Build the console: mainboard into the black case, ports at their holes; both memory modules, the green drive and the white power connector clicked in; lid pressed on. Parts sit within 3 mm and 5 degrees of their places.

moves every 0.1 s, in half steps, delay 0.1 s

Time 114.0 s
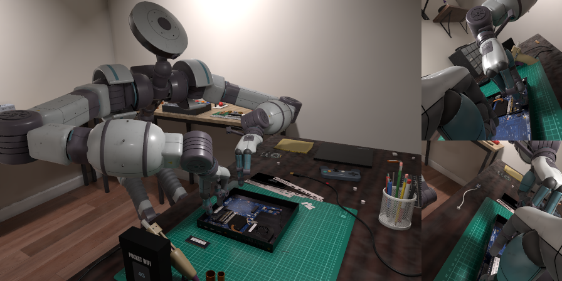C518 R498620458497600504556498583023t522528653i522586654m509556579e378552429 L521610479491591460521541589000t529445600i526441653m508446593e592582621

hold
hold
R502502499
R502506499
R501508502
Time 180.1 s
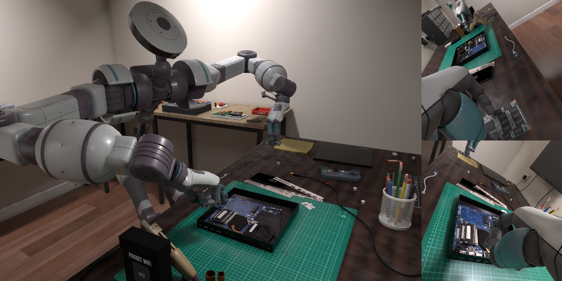C518 R493610427511599507581487557000t544596617i540636649m508550580e360552433 L566608577500600501539500592022t521472653i524414655m509444579e551528707

R524506511 L478496382498504501500
R523504513 L476494383498504501500
R523508513498500501500 L478496382498504501500
R524508511497500502500 L478498382500504500500
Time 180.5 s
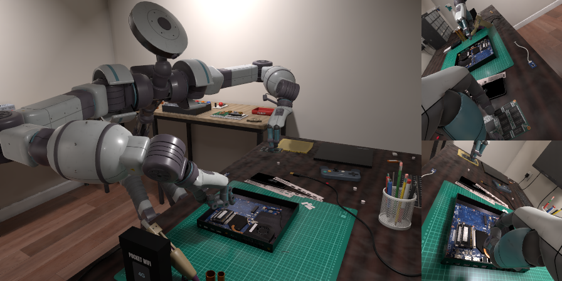C518 R498611429509599506581489557000t544596617i540636649m508550580e365552432 L562608554499600500541500591022t521472653i524414655m509444579e571541690

R524508511 L475498385499504498500
R524506511498500501500e523494494 L469498387497504500500e560560383
R523508513500498503500 L457498391497504500500
R524506511 L445500396498504501500
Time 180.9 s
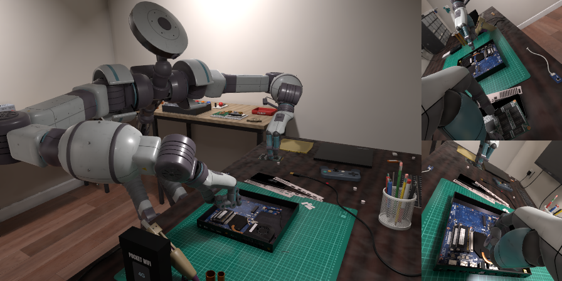C518 R503613432507600505581491558000t544596617i540636649m508550580e370552430 L557607530498600500544500590022t521472653i524414655m509444579e585555667

R523508510498500501500 L440502399498504501500
R524508511497500502500 L440502399498504501500e530542377
R523508513 L439500398497504500500e523534372
R519508511498500501500 L440502399499504498500
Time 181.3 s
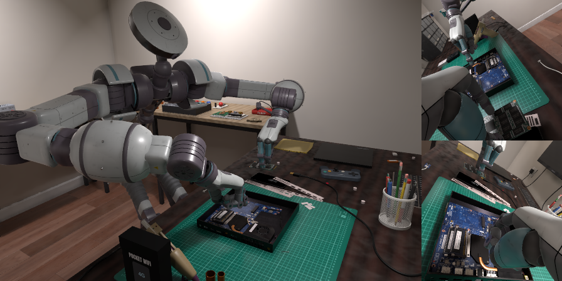C518 R508615434505600504581493559000t544596617i540636649m508550580e375552429 L545608510498600501547501588022t521472653i524414655m509444579e593565642

R516512508498500501500 L440502399500504500500
R515514506 L439502398498504501500
R512516506 L439502398498504501500e496522373
R508516504 L442502398497504500500e491516379
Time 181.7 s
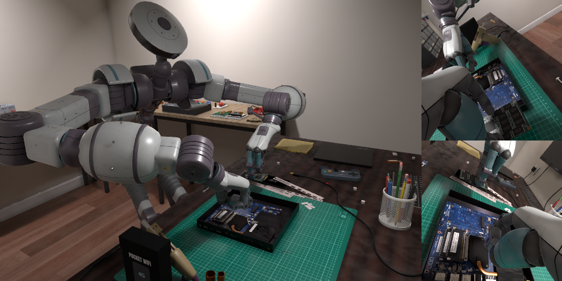C518 R511617435504600503581495559000t544596617i540636649m508550580e379552429 L533608489497600501549501587022t521472653i524414655m509444579e595572616

R502518503 L443500400497504500500e485512382
R501520502 L445506408498504501500e480516395
R500522500 L462518436
R500522500 L481532467497502500500
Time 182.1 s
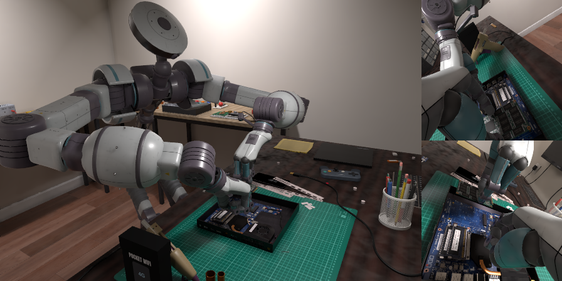C518 R512621436504600503581495559000t544596617i540636649m508550580e380554429 L522609470497600501552501586022t521472653i524414655m509444579e593575591

R501522502 L495542491
R501520502e504502499 L500544500
R500512500 L501528502500500500500
L500512500500500500500
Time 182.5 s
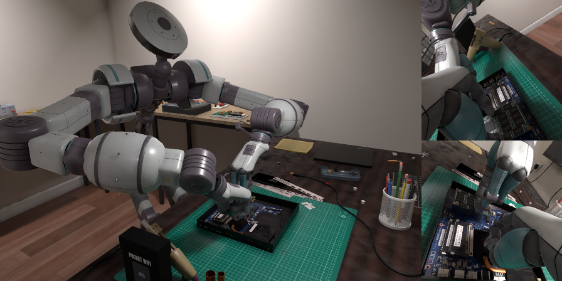C518 R512625436504600503581495559000t544596617i540636649m508550580e381556429 L520617468497600500552502585022t521472653i524414655m509444579e591579587

hold
hold
L501500502
hold
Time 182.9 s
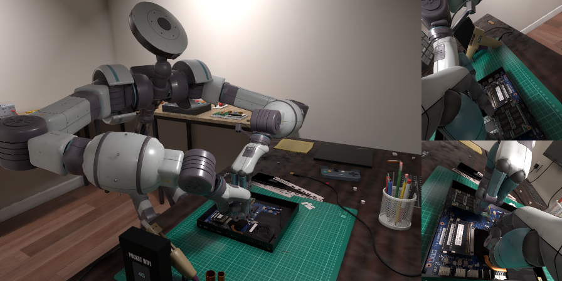C518 R511625436505600503581494559000t544596617i540636649m508550580e381555429 L520617468497600500552502585022t521472653i524414655m509444579e590580587

hold
L503500500
hold
hold
hold
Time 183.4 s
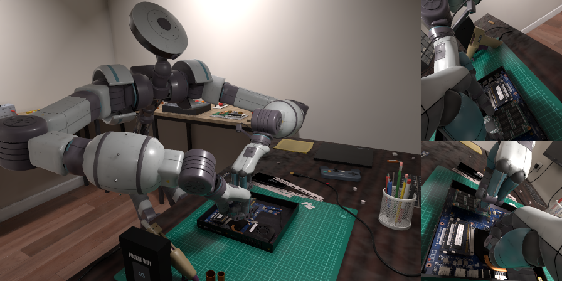C518 R512625436505600503581494559000t544596617i540636649m508550580e381555429 L521618468497600500552502585022t521472653i524414655m509444579e591580588

R500504500
R501508502498498501500
R501512502
R500514500
R500500500500500500500
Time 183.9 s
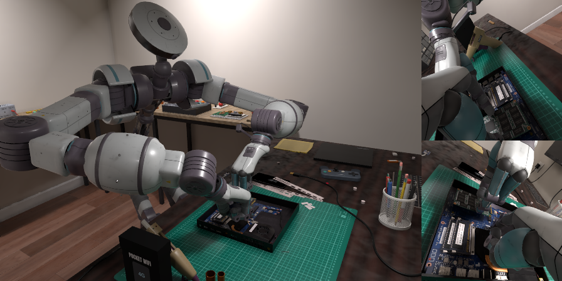C518 R512626436504600503580495559000t544596617i541637649m508550580e381556429 L521617468497600500552502585022t521472653i524414655m509444579e591580588

Ri499498501
R502498499
Ri499498501
hold
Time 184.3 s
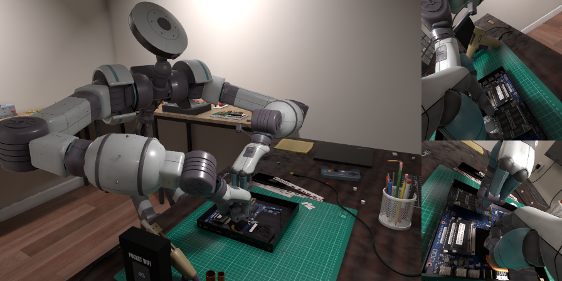C518 R512627436504600503580495560000t544596617i541637649m508550580e381556429 L521618468497600500552502585022t521472653i524414655m509444579e591580588

R499500498
hold
R499504498
R499512498i499498501
R499518498
R500520497
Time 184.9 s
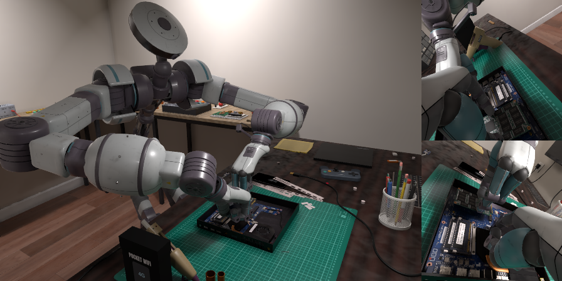C518 R512627436505600503580495560000t544596617i540637649m508550580e381556429 L521617468497600500552502585022t521472653i524414655m509444579e591580588

R502522499
R500524500498502504500
R500524500i498495502
hold
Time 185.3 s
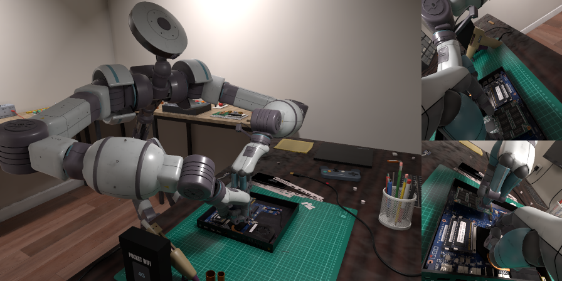C518 R512628436507600505580492559000t544596617i541638649m508550580e381558429 L520617468497600500552502585022t521472653i524414655m509444579e590580588

Ri498494502
Ri497493502
Ri497493503
L502504499
R503524500i497492503 L502512499
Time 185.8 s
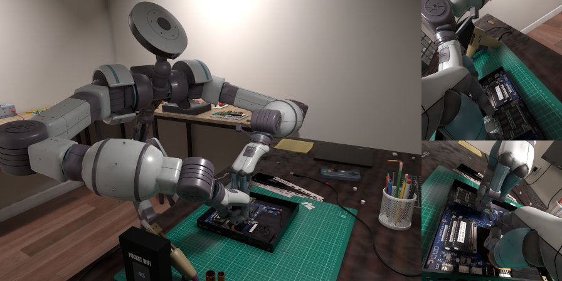C518 R512628436507600506580491559000t544596617i541638648m508550580e380559429 L521617468497600500552502585022t521472653i524414655m509444579e591580588

R503526500i497492503 L502520499
Ri497491503 L500526497
R500528500 L500524497500500503500
Ri497491504 L500518497
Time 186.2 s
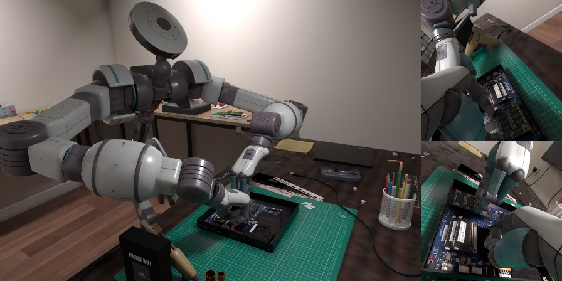C518 R512628436508599506580490559000t544596617i540638649m508550580e380559429 L520620468497600500552502585022t521472653i524414655m509444579e590582588

hold
Ri497490504
R503528500i497489504
R503530500
Ri497489504
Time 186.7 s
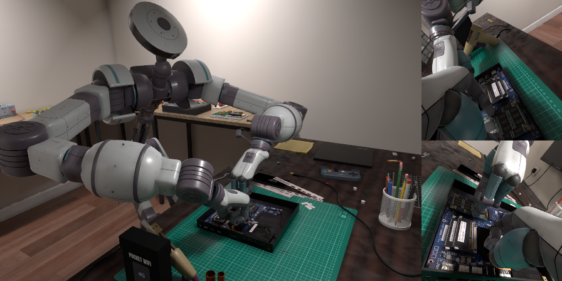C518 R512628436509599507580489559000t544596617i541638649m508550580e380560429 L520622468496600499552502585022t521472653i524414655m509444579e590583589

hold
Ri496488504 L503504495
hold
hold
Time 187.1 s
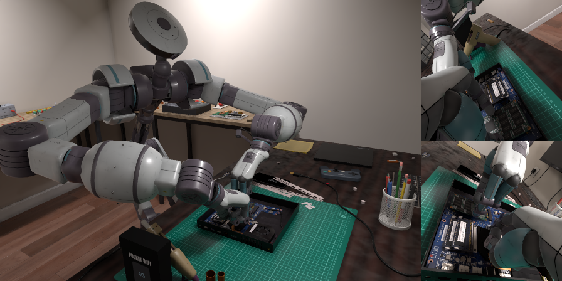C518 R512629436509599507580489559000t544596617i541637649m508550580e380560429 L520622468496600499552502585022t521472653i524414655m509444579e590583589

Ri496488504
Ri496488504 L503502498
hold
Ri496487504 L503504498
L503508498
Ri496487505 L503512498
L503512498502502499500
L503512498
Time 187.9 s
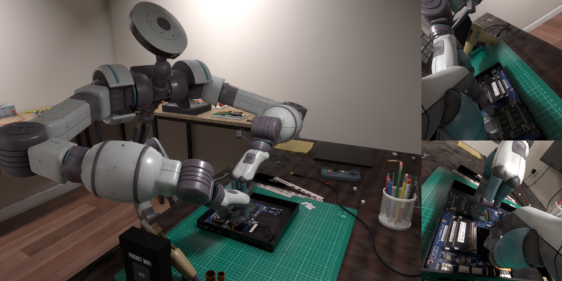C518 R512629436509599507580488559000t544596617i540637649m508550580e380560429 L520623468496600499552502585022t521472653i524414655m509444579e590583589

Ri496486504 L502502496500500500500
Ri496487504 L503502498
Ri497486504
hold
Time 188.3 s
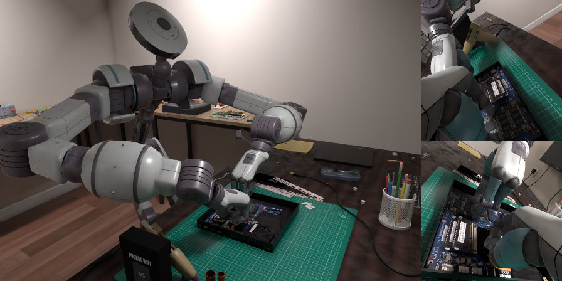C518 R512628436509599507580489559000t544596617i540637649m508550580e380560429 L520623468497600500553502585022t521472653i524414655m509444579e590583588

hold
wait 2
Ri496486505 L502502496500500497500
L503502495499500496500
L505500496
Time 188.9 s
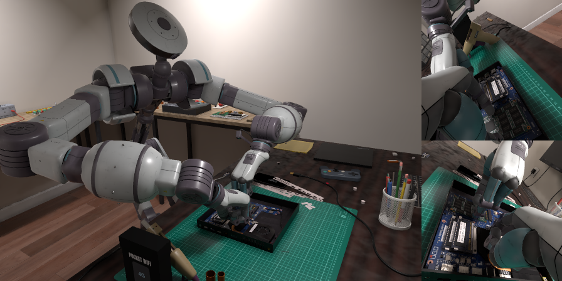C518 R512628436509599507580488559000t544596617i540637649m508550580e380560429 L521623468498600499553502585022t521472653i524414655m509444579e590583588

L506502495
Ri496485505 L506502495
L508504494
L508504494
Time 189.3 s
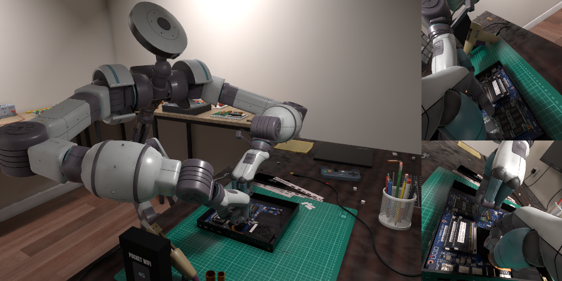C518 R512628436509599507580489559000t544596617i540637650m508550580e380560429 L521623467499600499553502585022t522472653i524414655m509444579e590583588

L503504498
Ri497485504
hold
Ri497485504
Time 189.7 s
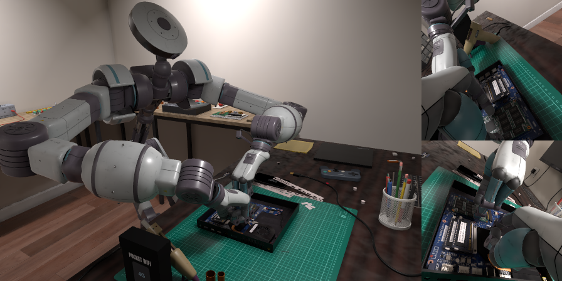C518 R512628436509599507580489559000t544596617i540637649m508550580e380560429 L521623467499600499553502585022t522472653i524414655m509444579e590583588

L500502497
hold
Ri497484505
L502504499
L501504502502500499500
L503504500
L505502496
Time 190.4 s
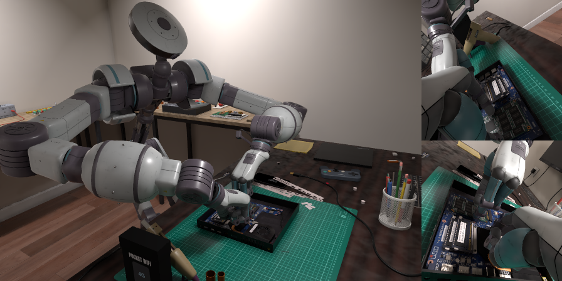C518 R512628436509599507580488559000t544596617i540637649m508550580e380560429 L521623468499600499553501585022t522472653i524414655m509444579e590583588

L506504495
L508504494
L508504494
Ri497483505 L502502499
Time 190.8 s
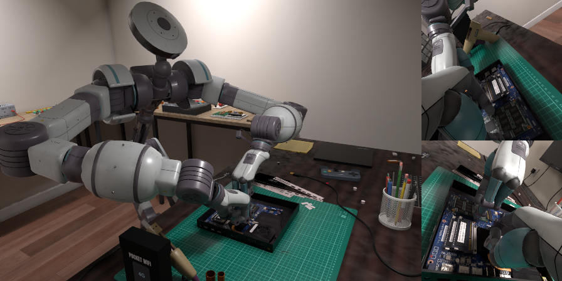C518 R512628436509599507580489559000t544596617i540637649m508550580e380560429 L522623467499600499553501585022t522472653i524414655m509444579e590583588

hold
Ri497483506 L502504499
L502504496
hold
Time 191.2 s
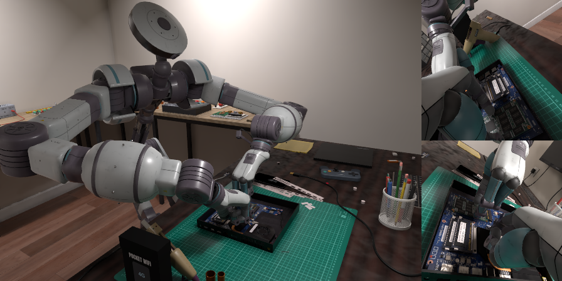C518 R512628436509599507580488559000t544596617i540636650m508550580e380560429 L522623468500600499553501585022t522472653i524414655m509444579e590583588

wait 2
L500502497
Ri498484504 L500502497500502503500
Ri498485504
Ri498484504 L502504496
R497530500 L503504495
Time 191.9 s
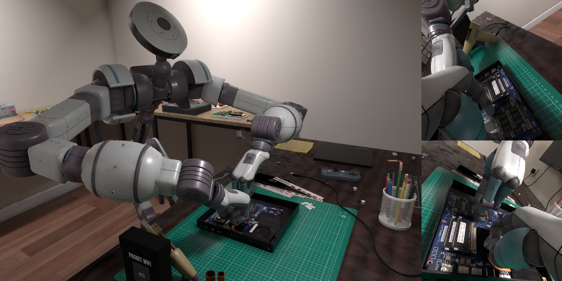C518 R512628436509599507580488559000t544596617i540636650m508550580e380560429 L521623467499600499553502585022t522472653i524414655m509444579e590583588

Ri497484505 L505504493
L506502495
L503502498
hold
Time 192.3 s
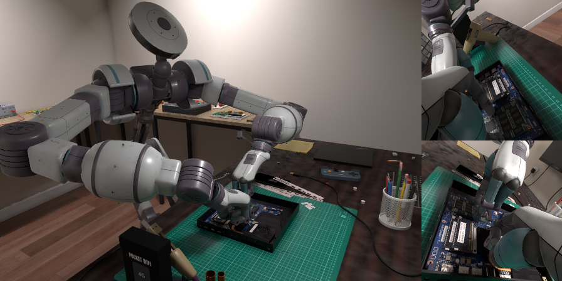C518 R512628436509599507580489559000t544596617i540637649m508550580e380560429 L521623467498600499553502585022t522472653i524414655m509444579e589583588

L500504497
Ri497483505
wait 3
L502502499
L500500500500498500500
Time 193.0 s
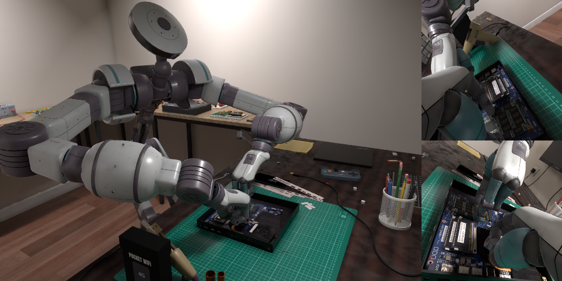C518 R512628436509599507580489559000t544596617i540636649m508550580e380560429 L521623467498600499553502585022t522472653i524414655m509444579e589583588

hold
L502500499
Ri497483505 L505502496
hold
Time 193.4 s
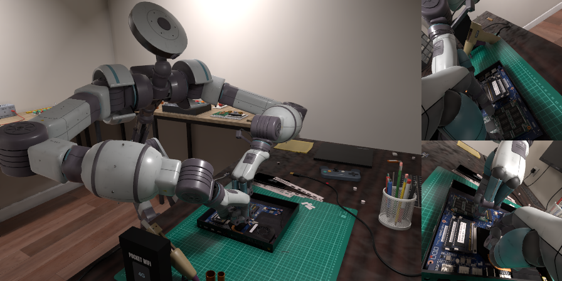C518 R512628436509599507580489559000t544596617i540636649m508550580e380560429 L521623467499600499553502585022t522472653i524414655m509444579e590583588

L506502495
Ri497482505 L506502495
L508502494
L502504499
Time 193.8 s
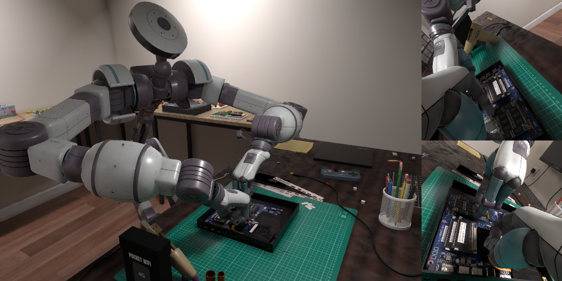C518 R512628436509599507580489559000t544596617i540636649m508550580e380560429 L521623467498600499553502585022t522472654i524414655m509444579e590583588

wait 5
Ri498483505
L503504495
hold
hold
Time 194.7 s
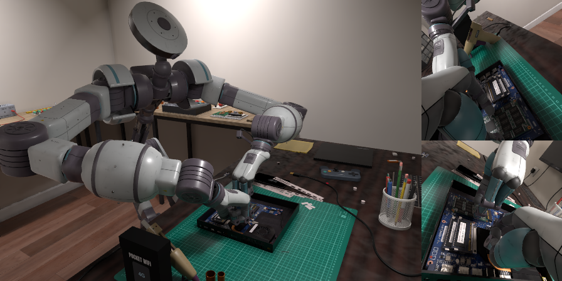C518 R512628436509599507580489559000t544596617i540636649m508550580e380560429 L521623467498600499553502585022t522472653i524414655m509444579e590583588

hold
L503504495
hold
L505506496
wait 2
L502504496
hold
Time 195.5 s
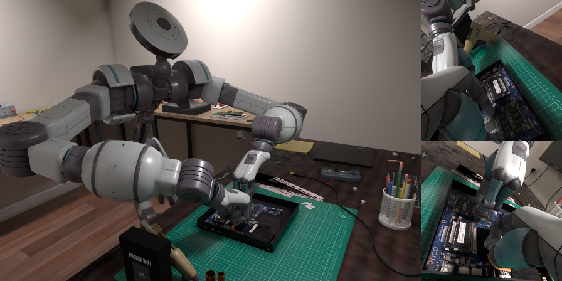C518 R512628436509599507580489559000t544596617i540636649m508550580e380560429 L522623467499600499553502585022t522472653i524414655m509444579e590584588

L502504496
hold
L505504496
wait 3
Ri497482506 L505504496
L506504495
hold
Ri497483505 L506504495
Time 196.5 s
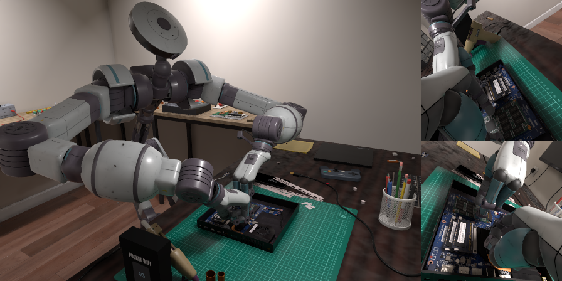C518 R512628436509599507580489559000t544596617i540636650m508550580e380560429 L522623467498600499553502585022t522472654i524414655m509444579e589584588

L508504494
Ri498484505
hold
Ri498484504 L506504495499500498500
hold
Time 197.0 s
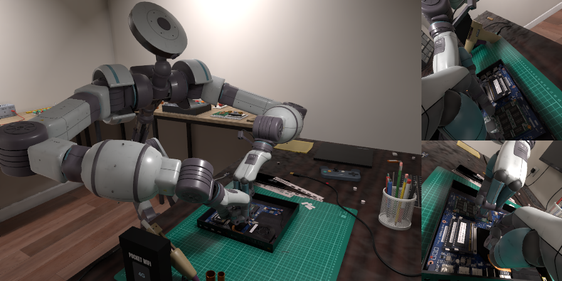C518 R512628436509599507580489559000t544596617i540636650m508550580e380560429 L522623467498600499553502585022t523472654i524414655m509444579e589584588

Ri498484504
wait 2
R499532498i498483505
L508504494
hold
L509504493
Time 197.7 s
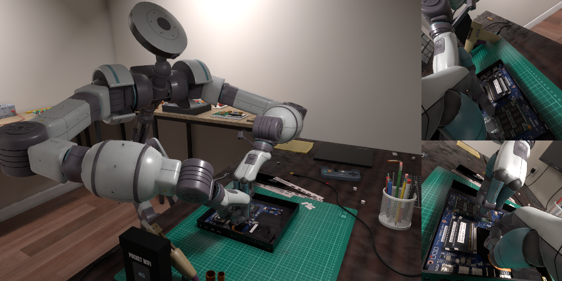C518 R512628436509599507580489559000t544596617i540636649m508550580e380560429 L522623467499600499553502585022t523472654i524414655m509444579e589584588

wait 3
L508504494
hold
Ri499483505 L509504493
hold
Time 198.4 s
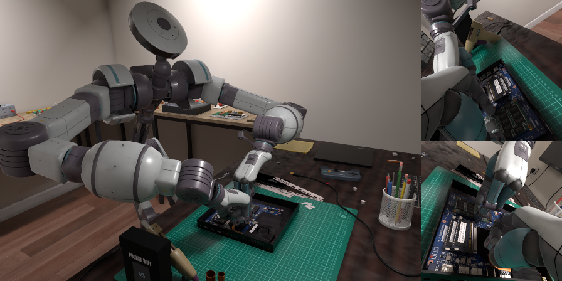C518 R512628436509599507580488558000t544596617i540636649m508550580e380560429 L523623466499600499553502585022t524472654i525414655m509444579e589584588

L509504493
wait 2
Ri498482505 L511504494
hold
L512504493
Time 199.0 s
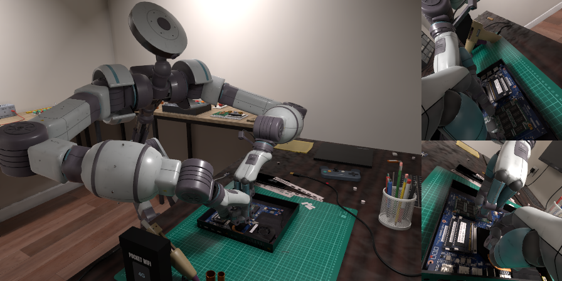C518 R512628436509599507581488558000t544596617i540636649m508550580e380560429 L523623466498600499553502585022t524472654i525414655m509444579e589584588

hold
Ri499482506
L509504493
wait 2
Ri500482505 L509504493
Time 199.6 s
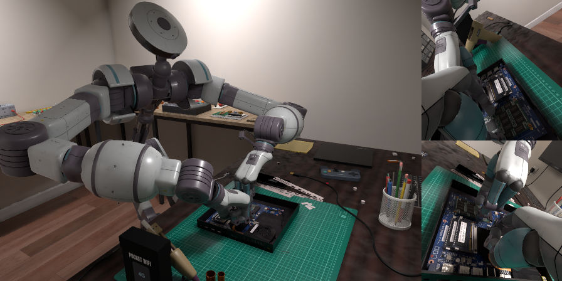C518 R512628436509599507581489558000t544596617i540637650m508550580e380560429 L523623466498600499553502585022t525472654i525414655m509444579e589584588

L511504491
hold
Ri500481505 L514504492
hold
hold
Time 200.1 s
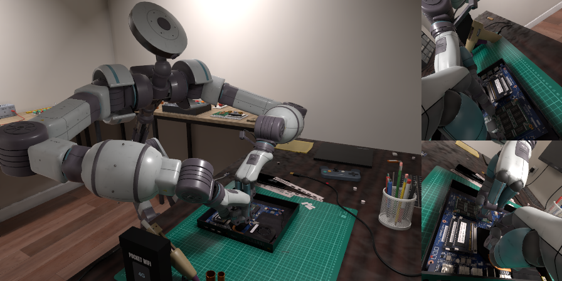C518 R512628436509599507581489558000t544596617i540636650m508550580e380560429 L524623466498600499553502585022t525472654i525414655m509444579e589584588

hold
L502504496
L496504501
L494504502
hold
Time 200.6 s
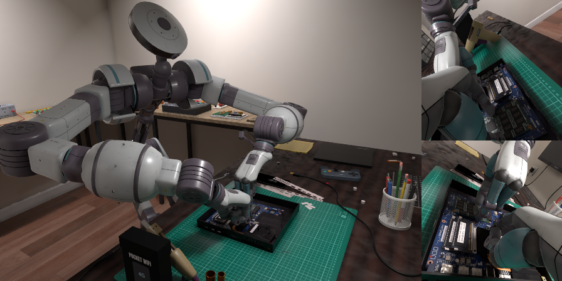C518 R513628436509599507581488558000t544596617i541636650m508550580e380560429 L523623466499600499553502585022t523472654i524414655m509444579e589584588

hold
Ri498481505
hold
R496524501
R496510501
R496494501
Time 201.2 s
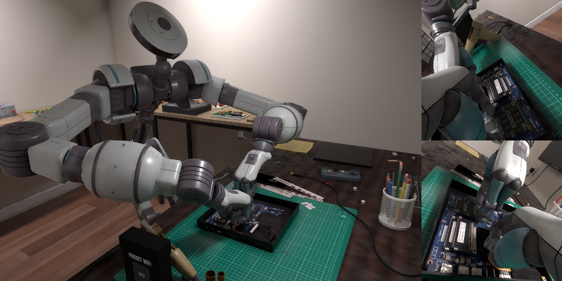C518 R513628436509599507581489558000t544596617i540636650m508550580e380560429 L523623466499600499552502585022t522472654i523414655m509444579e589584588

R494482499
R492472496i498486503
R484464492494498505500e496468498
R470464488495498507500i499493501
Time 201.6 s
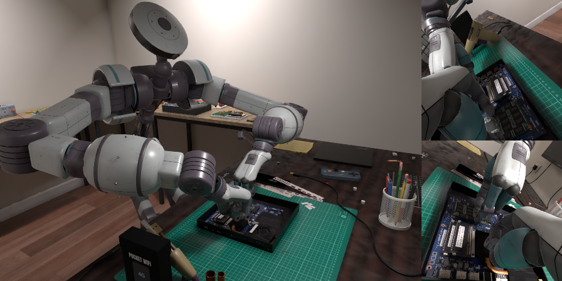C518 R512625436505600504581493558000t544596617i539625653m508550580e380557429 L523623466499600499553502585022t523472654i524414655m509444579e589584588

R456460484i501509498
R444460478497498505500i501513497
R439460475495498504500i501514497
R452470482497498505500i501509497e462478507
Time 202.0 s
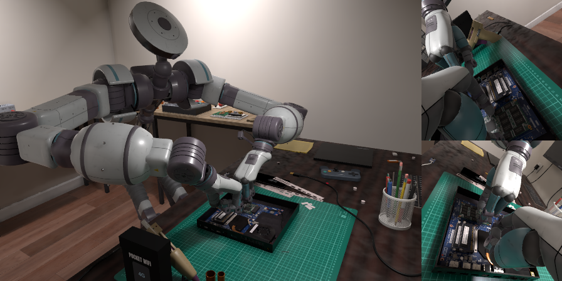C518 R503617433502600501580497559000t544596617i539627652m508550580e374552430 L523623466499600499553502585022t523472654i524414655m509444579e589584588

R475486492
hold
Ri500501500
R502502499
